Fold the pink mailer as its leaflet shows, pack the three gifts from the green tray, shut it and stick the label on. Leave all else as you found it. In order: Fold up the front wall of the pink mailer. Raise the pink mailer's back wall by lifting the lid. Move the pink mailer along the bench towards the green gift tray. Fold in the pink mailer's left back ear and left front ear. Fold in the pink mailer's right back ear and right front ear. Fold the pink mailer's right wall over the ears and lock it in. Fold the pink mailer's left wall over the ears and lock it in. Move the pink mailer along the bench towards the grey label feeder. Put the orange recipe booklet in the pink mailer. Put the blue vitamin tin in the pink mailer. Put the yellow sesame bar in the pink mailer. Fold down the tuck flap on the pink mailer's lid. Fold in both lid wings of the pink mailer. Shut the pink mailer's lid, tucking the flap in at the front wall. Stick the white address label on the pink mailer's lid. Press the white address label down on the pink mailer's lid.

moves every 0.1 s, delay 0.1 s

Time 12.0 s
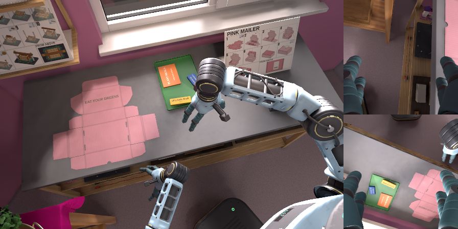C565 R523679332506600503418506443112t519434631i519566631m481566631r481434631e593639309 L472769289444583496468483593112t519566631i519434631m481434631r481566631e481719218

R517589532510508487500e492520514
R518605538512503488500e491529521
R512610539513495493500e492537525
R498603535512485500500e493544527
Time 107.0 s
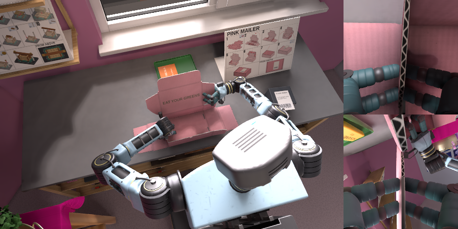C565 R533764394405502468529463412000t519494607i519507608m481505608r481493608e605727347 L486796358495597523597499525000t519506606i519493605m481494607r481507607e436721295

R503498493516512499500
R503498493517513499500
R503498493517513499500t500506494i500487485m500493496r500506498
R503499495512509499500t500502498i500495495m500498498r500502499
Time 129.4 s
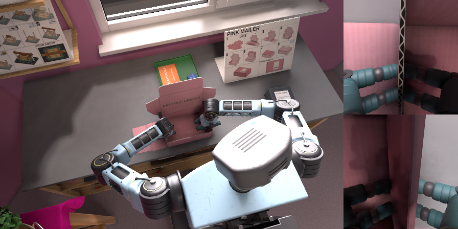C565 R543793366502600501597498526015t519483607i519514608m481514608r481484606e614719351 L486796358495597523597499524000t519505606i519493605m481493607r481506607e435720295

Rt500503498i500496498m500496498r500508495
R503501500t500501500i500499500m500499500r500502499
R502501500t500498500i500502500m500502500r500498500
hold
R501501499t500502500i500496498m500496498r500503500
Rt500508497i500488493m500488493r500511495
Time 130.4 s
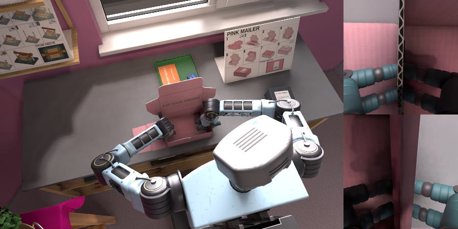C565 R543793366502600501597498526009t519486606i519511605m481510605r481486606e614719351 L486796358495597523597499524000t519505606i519493605m481493607r481506607e435720295

Ri500488492m500488492
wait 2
Rt500505497i500492495m500492495r500509494
Rt500501499i500498499m500498499r500502499
Rt500498500i500501500m500501500r500498500
Rt500497500i500503500m500503500r500497500
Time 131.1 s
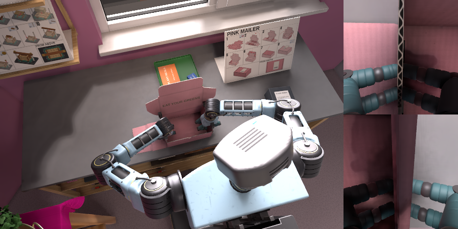C565 R543793366502600501597498526009t519486607i519511606m481511606r481486606e615719351 L486796358495597523597499524000t519505606i519493605m481493607r481506607e435720295

Rt500497499i500502499m500502499r500497499
Ri500501499m500501499
hold
Rm500500498
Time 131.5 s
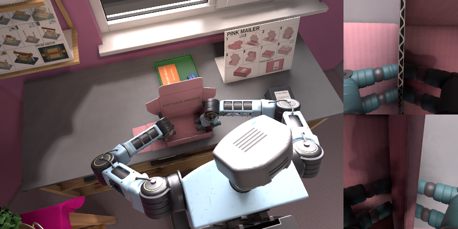C565 R543793366502600501597498526017t519482607i519515607m481515607r481482606e614719351 L486796358495597523597499524000t519505606i519493605m481493607r481506607e435720295

Ri500499498
Rm500499498
Rt500503502i500502502m500503503r500497503
Ri500503503
Rt500499501i500502502m500502502r500499502
Rt500503497i500492496m500492496r500508496
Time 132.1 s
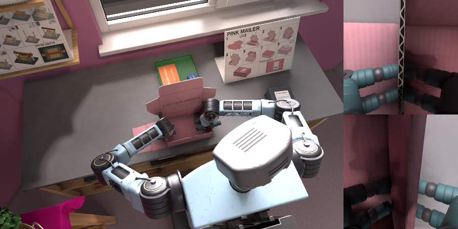C565 R543793366502600501597498526017t519483608i519517607m481517607r481480608e614719351 L486796358495597523597499524000t519505606i519493605m481493607r481506607e435720295

Rt500508493i500484489m500485489r500517489
Rt500512491i500482486m500482486r500519486
Rt500509493i500486489m500486490r500514489
Ri500489493m500490494r500511492
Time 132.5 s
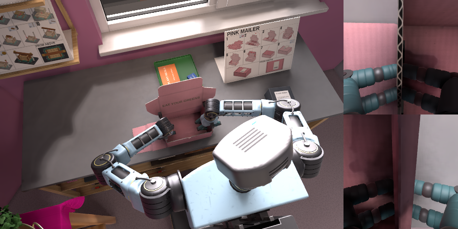C565 R543793366502600501597498526008t519487606i519511604m481510604r481487605e615719351 L486796358495597523597499524000t519505606i519493605m481493607r481506607e435720295

Rt500506494m500491495
Ri500491494
Ri500490494
Rr500511491
Rt500505495i500491494m500492495r500510492
Rt500502498i500496498m500496498r500505497
Rt500499500i500501500m500501500r500499500
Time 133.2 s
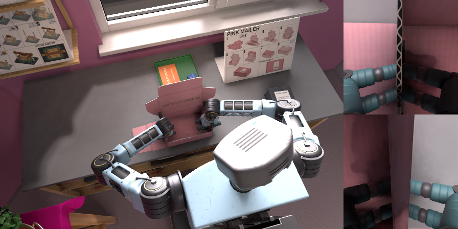C565 R544793366502600501597498526006t519488606i519510604m481509604r481488605e615719351 L486796358495597523597499524000t519505606i519493605m481493607r481506607e435720295

Rt500498500i500503500m500502500r500497500
Rt500496500i500503500m500503500r500496500
Ri500502499m500502499r500497499
hold
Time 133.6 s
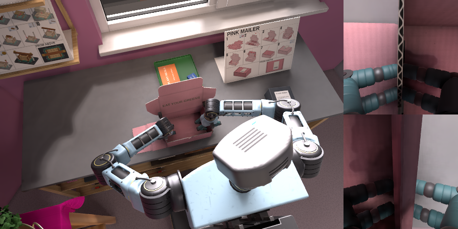C565 R543793366502600500597498526015t519483607i519515606m481514605r481483606e614719351 L486796358495597523597499524000t519505606i519493605m481493607r481506607e435720295

hold
hold
Ri500499498
Rt500500502i500503503m500504504r500497503
Rt500503502i500504504
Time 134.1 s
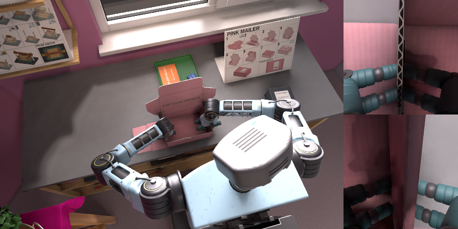C565 R543793366502600501597498526017t519482607i519515605m481515605r481482606e614719351 L486796358495597523597499524000t519505606i519493605m481493607r481506607e435720295

Rt500499501i500503503m500502503
Rt500504497i500493497m500492496r500508496
Rt500508492i500484489m500484489r500516489
Rt500512491i500481486m500482486r500519486
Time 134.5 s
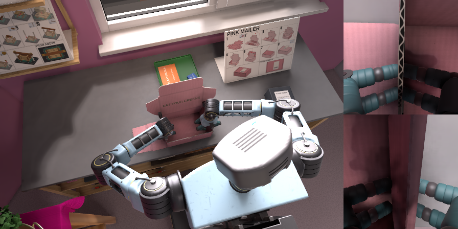C565 R543793366502600501597498526016t519484607i519515607m481515607r481483607e614719351 L486796358495597523597499524000t519505606i519493605m481493607r481506607e435720295

Ri500486490m500486490r500514491
Rt500509494i500488493m500488493r500513492
Ri500489495m500489495r500512493
Ri500489494m500489494
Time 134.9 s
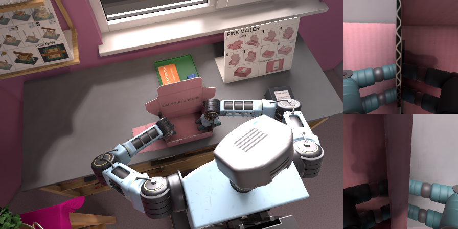C565 R544793366502600501597498526004t519489605i519509604m481509604r481489605e615719351 L486796358495597523597499524000t519505606i519493605m481493607r481506607e435720295

Rr500512491
R497499499500500500500i500489492m500488492
hold
R498501499t500506495i500491494m500490494r500510492
R498508499501500499500t500504497i500493497m500493497r500507495
R499513500501500498500t500502498i500495499m500495498r500505496
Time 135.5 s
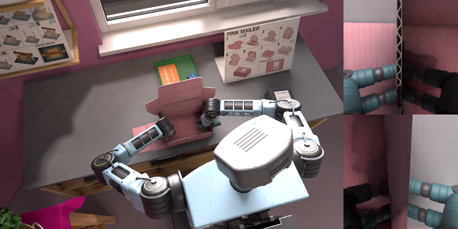C565 R544794366502600500597498525004t519489606i519510605m481509605r481489606e615719350 L486796358495597523597499524000t519505606i519493605m481493607r481506607e435720295

R499515500501500497500i500497499m500496499r500504497
R499517499501500496500t500501499i500498500m500497500r500503498
R499517499i500498500m500497500r500502499
R499515499501499496500i500498500m500498500
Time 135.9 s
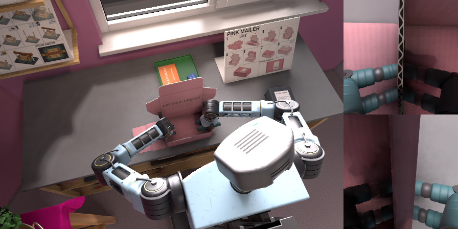C565 R544795366504600501597496525005t519489605i519510604m481510604r481490603e613720350 L486796358495597523597500524000t519505607i519493605m481493607r481506607e436720295

Rt500501500i500499500m500499500r500500501
Rt500498500i500501500m500501500r500498501
R499513499500500498500t500496500i500503500m500503500r500496501
Rt500493501i500506501m500506501r500493502
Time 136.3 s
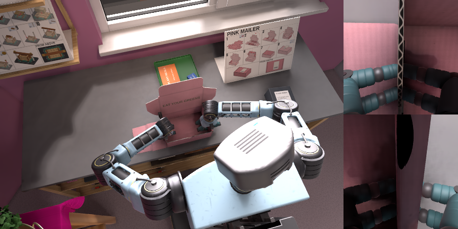C565 R544796366505600502596494526008t519487606i519512604m481511604r481488603e612720351 L486796358495597523597500524000t519505607i519493605m481493607r481506607e436720295

Rt500493501i500508503m500509503r500491504
Rt500495502i500509505m500509505r500490506
Rt500497502i500506504m500506504r500494504
Ri500503503r500498503
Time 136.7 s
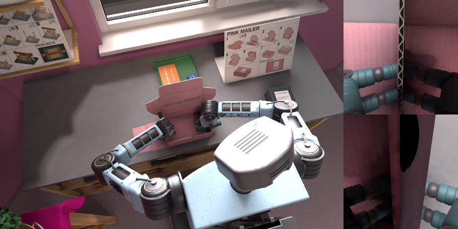C565 R544796366505600502597495526023t519481608i519519607m481519607r481479608e612720350 L486796358495597523597500524000t519505607i519493605m481493607r481506607e436720295

Rt500499501r500501501
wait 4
R500508499500500498500t500501500i500499500m500499501r500501500
R500504499500500499500
R499500499499500500500
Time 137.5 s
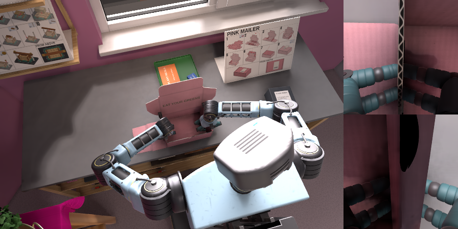C565 R544796366505600502597495526025t519479609i519521609m481521609r481479609e613720350 L486796358495597523597500524000t519505607i519493605m481493607r481506607e436720295

R499497499499500501500t500505500i500495500m500495500r500505500
R499496500m500495500
R500497500t500505500i500495500m500495500r500505500
Rt500498500i500495500m500495500r500505500
